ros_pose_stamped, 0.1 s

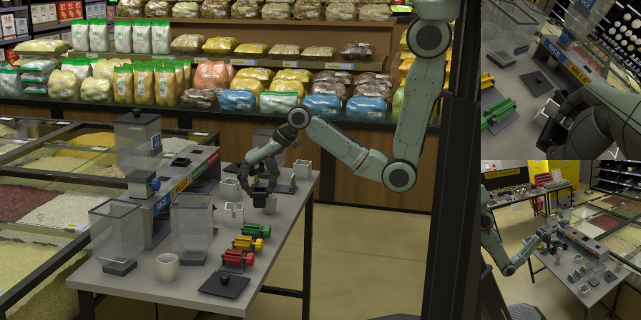R 500 -213 837, 0 0 -100, 94 -34 0, 43, tips 19 24 149, 30 86 150, 8 87 150, -14 50 71. Base. Camera 1031 1436 1512, -26 -91 -32, -96 28 -1
pose: {position: {x: 0.4999, y: -0.2134, z: 0.8371}, orientation: {x: 0.820, y: 0.573, z: -0.001, w: 0.001}}
gripper: {position: 0.0431}
thumb: {thumb_x: 0.0188, thumb_y: 0.0241, thumb_z: 0.1485}
index: {index_x: 0.0304, index_y: 0.0858, index_z: 0.1500}
middle: {middle_x: 0.0077, middle_y: 0.0868, middle_z: 0.1500}
ring: {ring_x: -0.0138, ring_y: 0.0499, ring_z: 0.0714}
base: {forward: 0.0000, left: 0.0000, turn_left: 0.000}

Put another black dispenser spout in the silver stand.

pose: {position: {x: 0.5349, y: -0.2294, z: 0.8670}, orientation: {x: 0.827, y: 0.562, z: -0.001, w: 0.001}}
gripper: {position: 0.0281}
thumb: {thumb_x: 0.0217, thumb_y: 0.0558, thumb_z: 0.1403}
index: {index_x: 0.0289, index_y: 0.0703, index_z: 0.1465}
middle: {middle_x: 0.0073, middle_y: 0.0702, middle_z: 0.1448}
ring: {ring_x: -0.0138, ring_y: 0.0508, ring_z: 0.0690}
